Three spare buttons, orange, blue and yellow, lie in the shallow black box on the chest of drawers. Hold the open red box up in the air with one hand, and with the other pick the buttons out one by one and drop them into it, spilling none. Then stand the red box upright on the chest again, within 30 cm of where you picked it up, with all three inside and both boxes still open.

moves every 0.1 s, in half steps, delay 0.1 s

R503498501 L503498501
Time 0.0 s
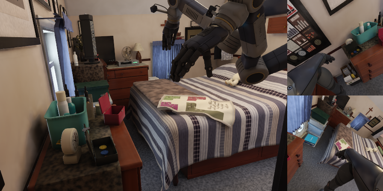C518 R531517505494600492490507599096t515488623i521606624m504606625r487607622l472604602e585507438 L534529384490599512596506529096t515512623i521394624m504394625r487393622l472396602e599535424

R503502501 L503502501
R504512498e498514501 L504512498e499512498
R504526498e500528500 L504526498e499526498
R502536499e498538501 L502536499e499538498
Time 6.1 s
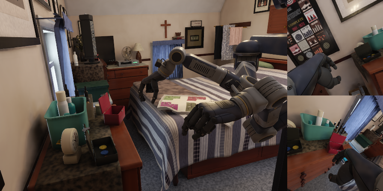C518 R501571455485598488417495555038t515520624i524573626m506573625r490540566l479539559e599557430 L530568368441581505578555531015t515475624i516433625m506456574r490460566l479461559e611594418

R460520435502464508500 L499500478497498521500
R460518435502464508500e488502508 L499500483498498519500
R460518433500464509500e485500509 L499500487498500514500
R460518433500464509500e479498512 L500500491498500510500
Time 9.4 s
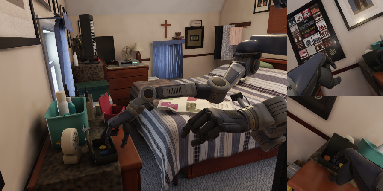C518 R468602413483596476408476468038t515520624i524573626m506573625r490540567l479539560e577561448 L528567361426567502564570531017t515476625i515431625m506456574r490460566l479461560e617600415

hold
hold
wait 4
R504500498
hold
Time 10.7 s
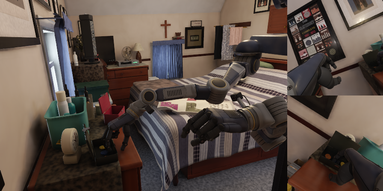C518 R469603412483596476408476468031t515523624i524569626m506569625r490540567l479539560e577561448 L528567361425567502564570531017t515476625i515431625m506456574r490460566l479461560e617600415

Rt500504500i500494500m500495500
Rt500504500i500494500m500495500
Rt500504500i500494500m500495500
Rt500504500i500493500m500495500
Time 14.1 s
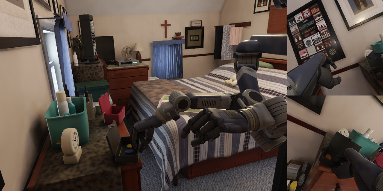C518 R492603408476595483403476502000t516542623i524556625m505554625r490542556l478542551e606572432 L528567361425567502564570531017t515476625i515431625m506456574r490460566l479461560e617600415

hold
hold
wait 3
R502496504
hold
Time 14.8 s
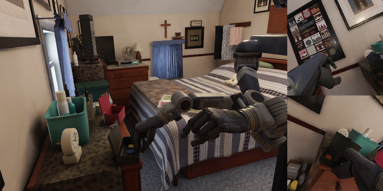C518 R493603407476596483403476503000t516542623i524556625m505554625r490542556l478542551e607572432 L528567361425567502564570531017t515476625i515431625m506456574r490460566l479461560e617600415

hold
hold
Rt500508497i499496499m500495498r500501500
Rt500501500i500499500m500499500r500500499
R501494502t500498500i500501500m500502500r500499500
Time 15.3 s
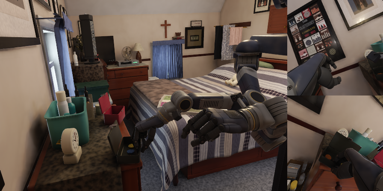C518 R493603407476596483403476503000t515541624i524556625m505555625r490542556l478542551e607572432 L528567361425567502564570531017t515476625i515431625m506456574r490460566l479461560e617600415

Rt500498500i500503500m500503500r500499500
R504488503t500497500i500504500m500504500
R504482503t500491500i500509500m500508500r500499502l500499501e499486494
R506468504t500481500i500516500m500516500r500499503l501497503
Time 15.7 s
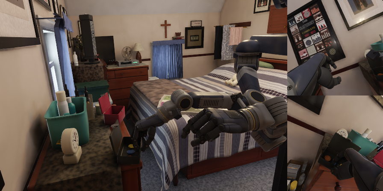C518 R493601408475595483403476503006t515538624i524559625m505558625r490541556l478542551e607572432 L528567361425567502564570531017t515476625i515431625m506456574r490460566l479461560e617600415

R511456504t500475500i500520500m501522500r500499507l501498505
R518448505t500478500i500519500m501520500l500499503
R523450507i500511500l500500502
R520460506r500500502l500500502
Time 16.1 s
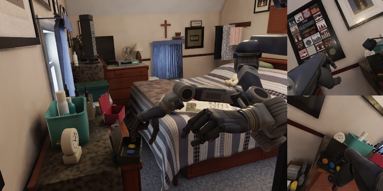C518 R496591408475595483403475503057t515511624i524583625m506583625r490540563l478539555e609567429 L528567361425567502564570531017t515476625i515431625m506456574r490460566l479461560e617601415

R515476504r500500502
R507488506r500500502
Rr500500502l500500502
L501498502
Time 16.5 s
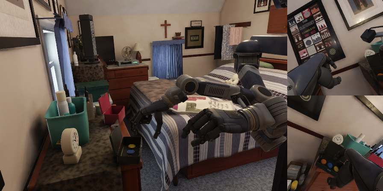C518 R498587409475596483403476503060t515509624i524584625m506584625r490540565l478539558e611566428 L528567361425567502564570531017t515476625i515431625m506456574r490460566l479461560e617601415

hold
R502498504t500497500i500504500m500504500l501500501
R498498514497500499500t500488500i500513500m500512500 L500500504500502500500
R493498532495500498500t500484500i500517500m500520500 L496500506
R486498560490500498500t500483499i500514500m500518500e484492503 L492502511501502497500
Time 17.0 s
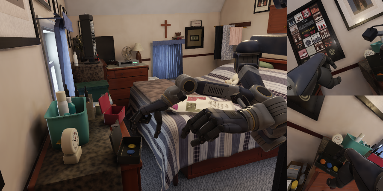C518 R497587411476595482403476503074t515502624i524592625m506592625r490540566l479539559e610566428 L528567361426567503564570531017t515476625i515431625m506456574r490460566l479461560e617600415

R480498585483500497500t500489499e474488506 L487504515502502495500
R474498600480502496500t500494499i500505499e459490512 L483506519504504494500
R472498608480502496500e448494520 L478508524506504493500
R472498610479500497500e439488525 L473512526506504490500
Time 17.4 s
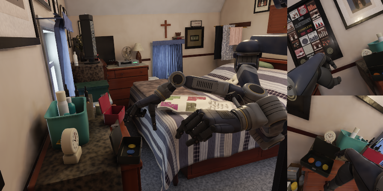C518 R493587429478593471402479507096t515488623i524604625m506606625r490540566l479539559e605565430 L524569364428569506567567531017t515476625i515431625m506456574r490460566l479461560e616599416

R473498612479500497500 L468514531506506489500
R472498610480502496500 L466514531506506489500
R472498610480502496500 L465514530506506490500e478476510
R472498610478500495500e421478557 L466514531506508490500
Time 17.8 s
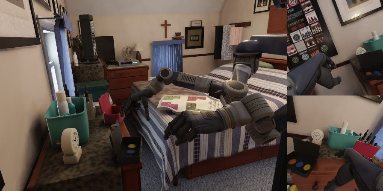C518 R486587455480587455402484511096t515488623i524606624m506606625r490540566l479539559e587562439 L516573372436575513575559531017t515476625i515431625m506456574r490460566l479461560e611594418

R472498610478500495500e420478569 L466514531507508488500
R472498610479500497500e424480578 L466514531507506488500
R472498610480502496500e430484586 L464514532507506488500
R473498608480502496500e436486594 L464514532506506489500
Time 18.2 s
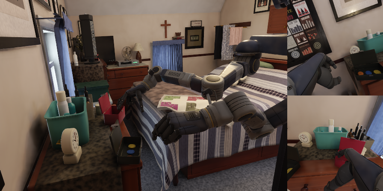C518 R480587476483581443402488513096t515488623i524606624m506606625r490540566l479539559e574558451 L509576378443579520581551530017t515476625i515431625m506456574r490460566l479461560e608590419

R473498608479502497500e441486605 L465514530506506489500
R473498608479502497500e449482612 L466516527506506490500
R473498608480502496500 L469514528508506489500
R475502598480502496500 L472512524506506490500
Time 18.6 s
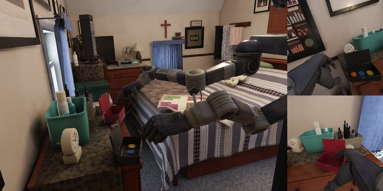C518 R473586502485570430401494515096t515488623i524606624m506606625r490540566l479539559e560554480 L500580386452583527587541528017t515476625i515431625m506456574r490460566l479461560e603584419

R478508585479502497500 L476510520505504491500
R483518552481502498500 L483508515504502494500
R488528521486502498500 L488504512503502496500
R494526496490502498500 L492504506503502496500
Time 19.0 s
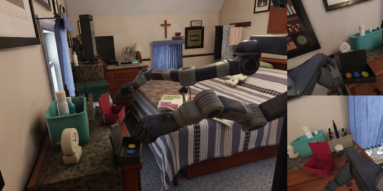C518 R469589514486561422401499516096t515488623i524606624m506606625r490540566l479539559e558554497 L496582390457585531590536526017t515476625i515431625m506456574r490460566l479461560e601581418

R499520487493502499500 L496502502
R501510488 L500500500
hold
hold
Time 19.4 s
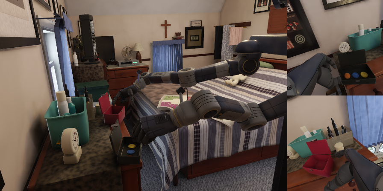C518 R468593512486557419401500517096t515488623i524606624m506606625r490540566l479539559e558556500 L495583391459585532590534526017t515476625i515431625m506456574r490460566l479461560e600580418

hold
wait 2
R505498496
L505500496
R505498496
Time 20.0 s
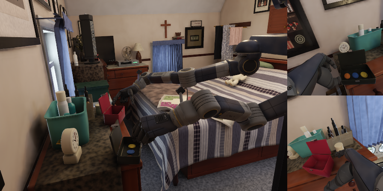C518 R468593512486557419401500517096t515488623i524606624m506606625r490540566l479539559e558556500 L495583391458585532590534526017t515476625i515431625m506456574r490460566l479461560e600580418

hold
hold
hold
R498502496
R495510494
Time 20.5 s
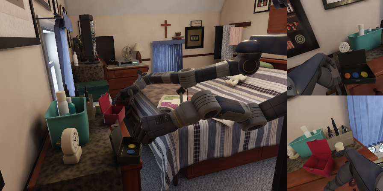C518 R468593512486557419401500517096t515488623i524606624m506606625r490540566l479539559e558557500 L495583391458585532590534526017t515476625i515431625m506456574r490460566l479461560e600580418

R488520488
R483526484
R482526475
R483524468501500502500
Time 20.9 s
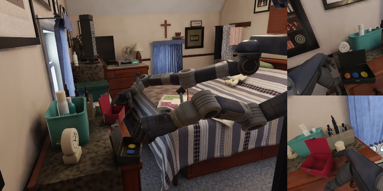C518 R465597510486557419401500517096t515488623i524606624m506606625r490540566l479539559e559558503 L495583391458585532590534526017t515476625i515431625m506456574r490460566l479461560e600580418

R489518463
R496510462
R498502468
R501500473
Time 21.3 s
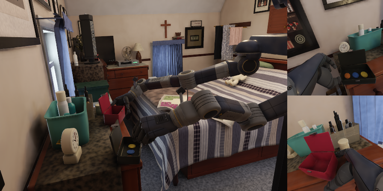C518 R461602503486557419401500517096t515488623i524606624m506606625r490540566l479539559e559560502 L495583391458585532590534526017t515476625i515431625m506456574r490460566l479461560e600580418

R502498481 L504498498
R504498489
R504496494
hold
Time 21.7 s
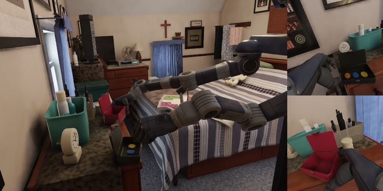C518 R461602499486557419401500517096t515488623i524606624m506606625r490540566l479539559e559561498 L495583390458585532590534526017t515476625i515431625m506456574r490460566l479461560e600580418

hold
Ri499500500
Rt500504501m500495500
R504498498t500505501
Rt500505501m500495500
Rt500507501i501500500m500495500
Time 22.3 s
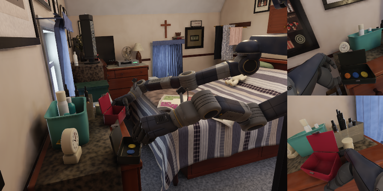C518 R460602499486557419401500517096t515491624i523606624m506602625r490540566l479539559e559560498 L495583390458585532590534526017t515476625i515431625m506456574r490460566l479461560e600580418

Rt500507500m500495500
Rt500501500m500495500
Rm500495500
Rm500495500
